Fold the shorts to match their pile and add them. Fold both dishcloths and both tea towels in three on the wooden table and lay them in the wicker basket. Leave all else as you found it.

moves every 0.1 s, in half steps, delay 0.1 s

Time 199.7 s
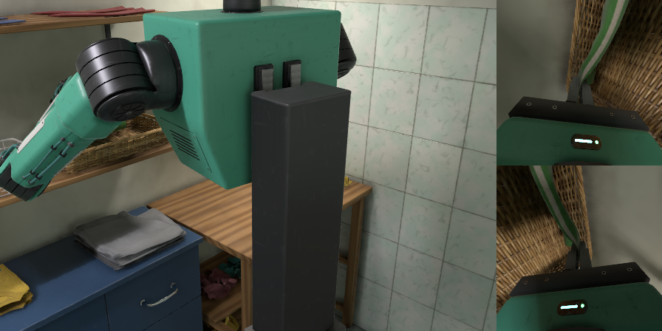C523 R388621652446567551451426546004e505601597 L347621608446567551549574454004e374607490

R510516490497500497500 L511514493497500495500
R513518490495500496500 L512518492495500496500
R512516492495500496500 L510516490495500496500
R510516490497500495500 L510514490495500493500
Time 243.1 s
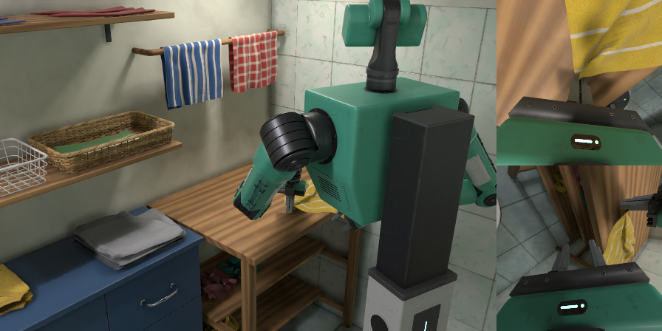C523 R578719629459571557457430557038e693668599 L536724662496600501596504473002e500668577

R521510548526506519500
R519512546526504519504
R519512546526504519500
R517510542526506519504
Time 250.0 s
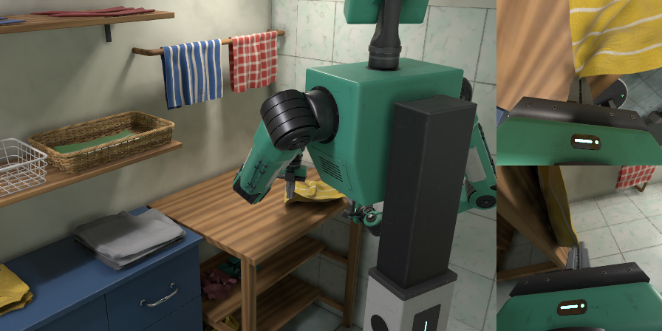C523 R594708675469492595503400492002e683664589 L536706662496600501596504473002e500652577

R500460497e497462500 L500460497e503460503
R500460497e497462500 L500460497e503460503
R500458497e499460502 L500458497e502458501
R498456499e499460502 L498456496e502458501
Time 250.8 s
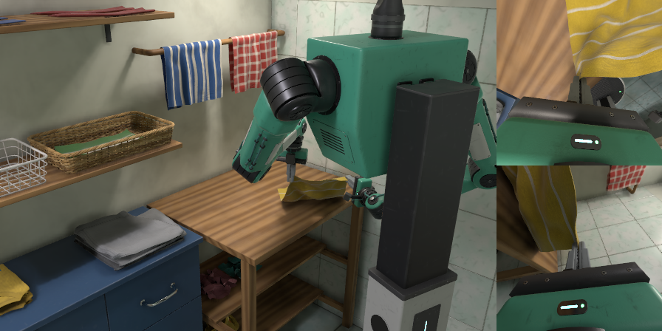C523 R594691675469492595503400492002e682646589 L536689662496600500596504473002e500634577

R500458497e497460500 L500458497e502458504
R500458497e499460502 L500458497e503458503
R498456499e499460502 L500458497e503458503
R498456499e499460502 L498458499e500458503
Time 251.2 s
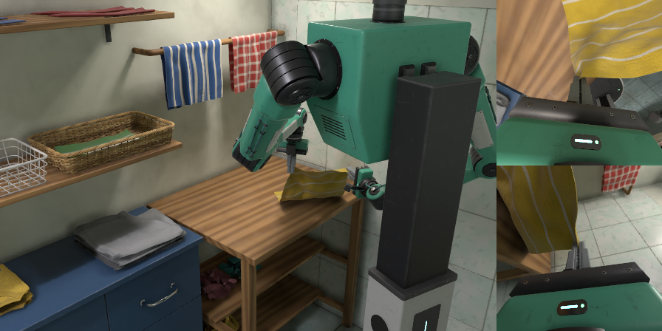C523 R594682675469492595503400492002e682637589 L536680662496600501596504473002e500625577

R500462497e496462502 L498462499e503458503
R500472497e492464501 L498470496e504460501
R498482496e492476501 L499482494e504472501
Re496492502
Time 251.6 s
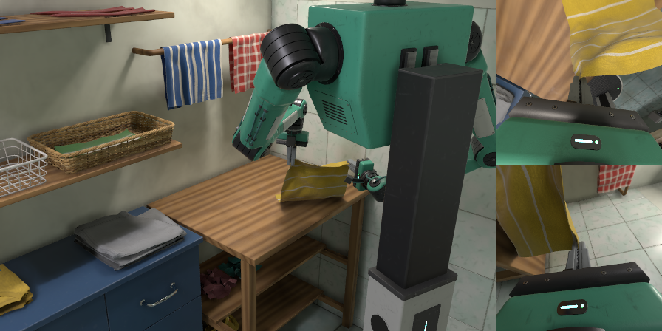C523 R594676675469492595503400492002e681630589 L536674662496600501596504473002e500618577

hold
L498496499
hold
hold
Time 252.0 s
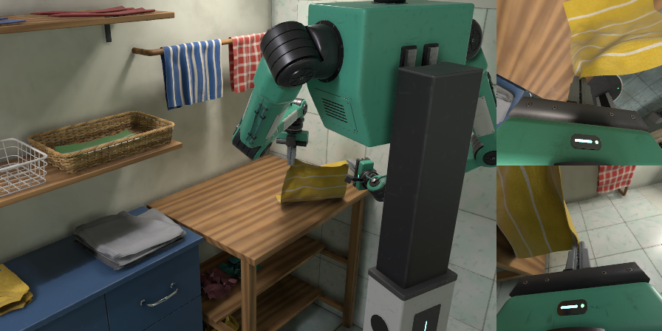C523 R594676675469492595503400492002e681630589 L536674662496600500596504473002e500618577

R500496497
L500496497 B500495506
B500483521
B500469538
B501460547
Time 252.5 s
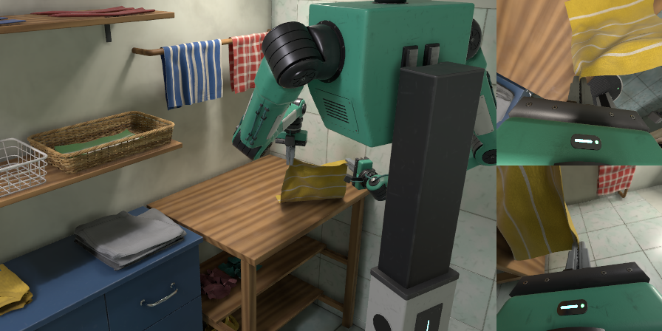C523 R591675677465492593503400492002e683630598 L534674661497600501597504477002e503618575

B501461545
R504500501500498500500 B500472533
B500488516
hold
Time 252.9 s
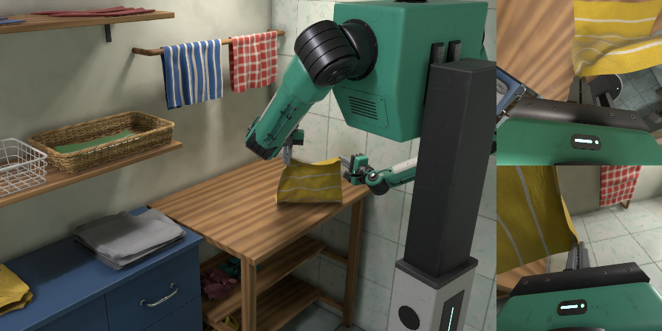C523 R588676686453492588504400493002e686630615 L533674664496600499599504489002e509618573

hold
hold
hold
hold
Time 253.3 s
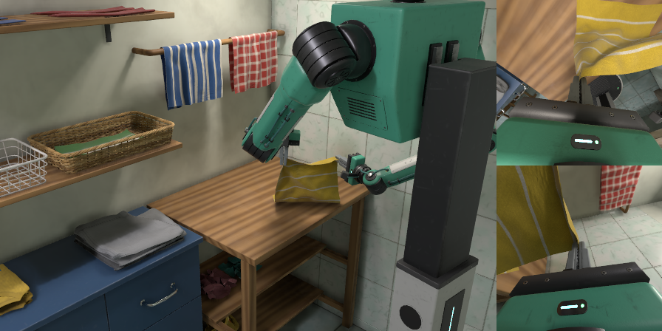C523 R585675684453492588504400492002e686630614 L529674662497600500599503489002e509618573

hold
hold
hold
hold
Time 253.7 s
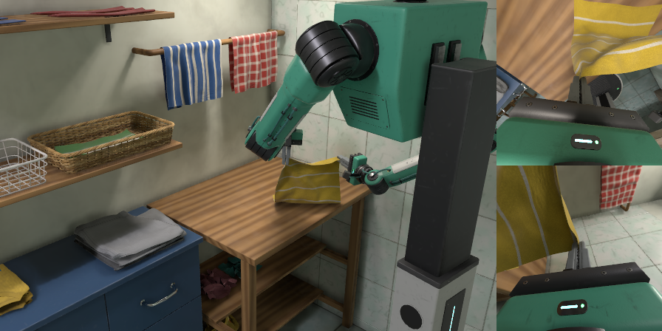C523 R586676685453492588504400493002e686630614 L531674663496600500599504489002e509618573

hold
hold
hold
hold
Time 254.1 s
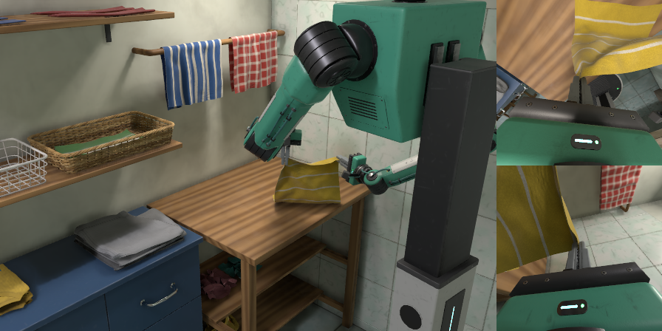C523 R586676685453492588504400493002e686630614 L531674663496600500599504489002e509618573

hold
hold
hold
hold
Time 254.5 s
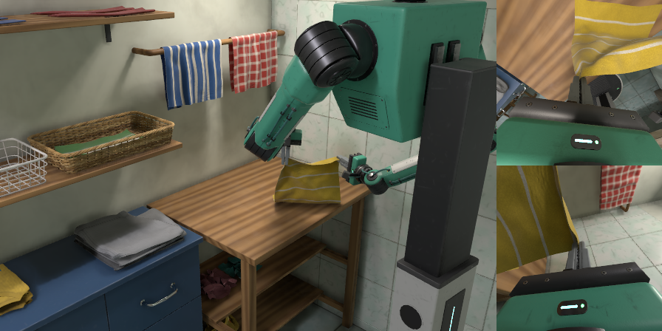C523 R586676685453492588504400493002e686630614 L531674662496600500599504489002e509618573

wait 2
R477496474491496492500 L477496468505508507500
R456492449480492486500 L452494441508516512500
R448486437477490484500 L445494425509518515500
R448484440479490485500 L452490425509518515500
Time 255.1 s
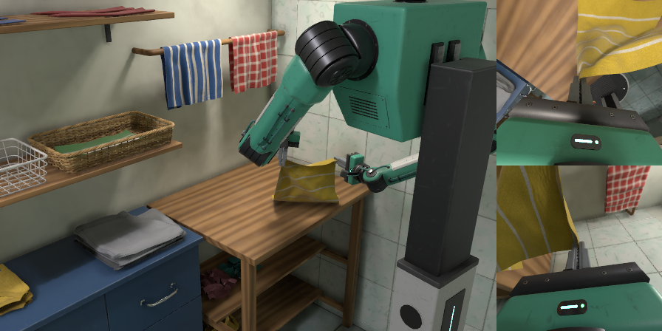C523 R580675678450503587497400502002e687630611 L524673655490599505598510482002e499622562

R453484447477490484500 L460488429509518515500
R458482453477490484500 L464486433509518515500
R461480456477490484500e494500513 L470484435509518515500
R461478456477490484500e490498525 L474482433509520518500
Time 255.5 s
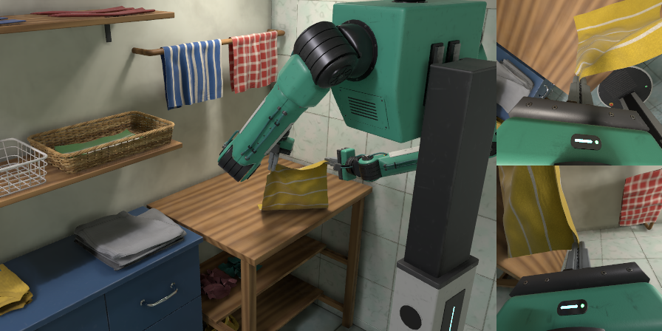C523 R570672667446524580485403519002e687631610 L516670640481597514593523469002e487624546

R464476458477490484500 L479480434509520518500
R467474461477490484500 L483480435509518515500
R471474463477490484500 L488480439509518515500
R475472467479490485500 L491478444509518515500
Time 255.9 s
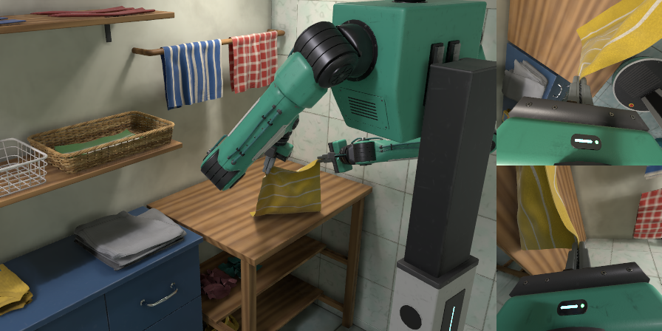C523 R562666659444544570472410534002e684630617 L511666626472593524584536459002e478623532

R481472466483490486500 L497474443509516518500
R486468466487492487500 L502470443509512520500e475486461
R495462462489494488500 L511464439510510523500e480488468
R503458458490494490500 L515458437510510523500
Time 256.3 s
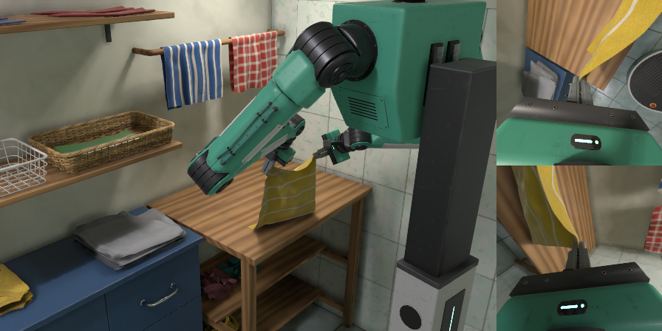C523 R558660651445558560461419542002e680629622 L511660613463586534573550453002e472620522

R509456454489494491500 L522456435510510523500
R514450454488494490500 L527452435510510523500
R520448457489492488500 L534448435508510522500
R520452459490492490500 L535450441506510521500
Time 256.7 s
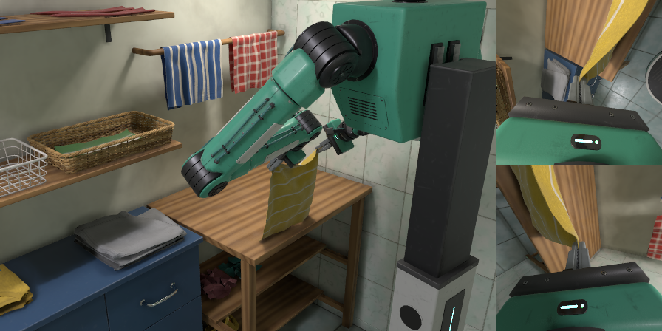C523 R560650642447567552452426547002e679628625 L516650599452576544559565452002e471620517

R514470476 L523468465504506514500
R505488491
hold
L500500500
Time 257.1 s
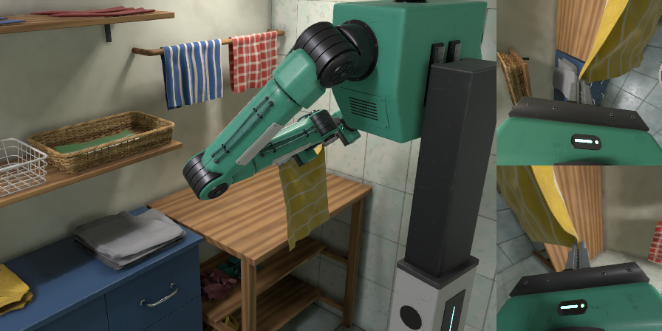C523 R562644637448570549449429548002e679628626 L520644593448571548552571452002e472621517

hold
hold
hold
R504500498 L503500497
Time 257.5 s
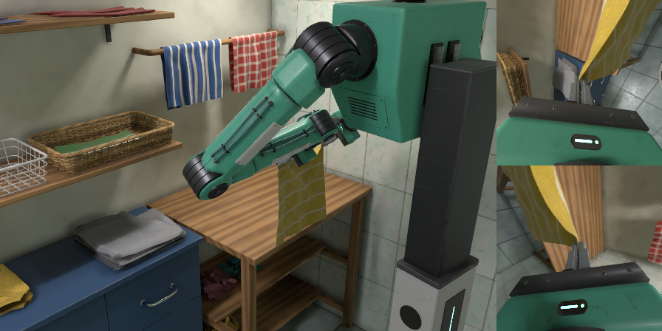C523 R562644638448570549449429548002e679628626 L520644593448571548552571451002e472621517

hold
R501498498
hold
L501498498
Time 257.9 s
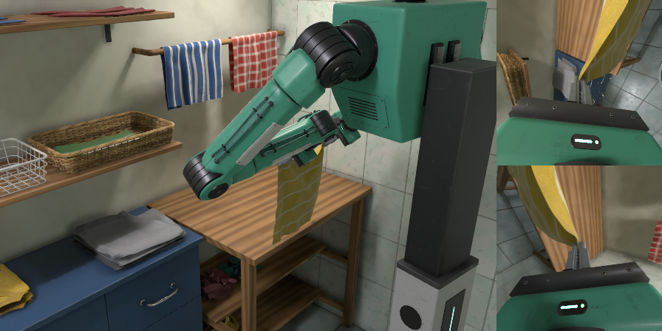C523 R562645638448570549449429548002e679628626 L520645593448571548552570451002e472621517

hold
hold
hold
hold
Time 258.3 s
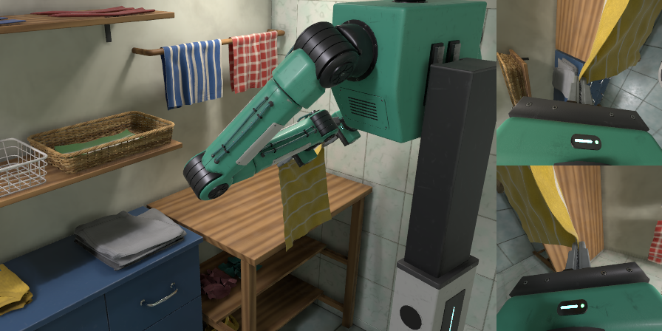C523 R562645638448570549449429548002e679628626 L520645593448571548552570451002e472621517

hold
hold
hold
hold
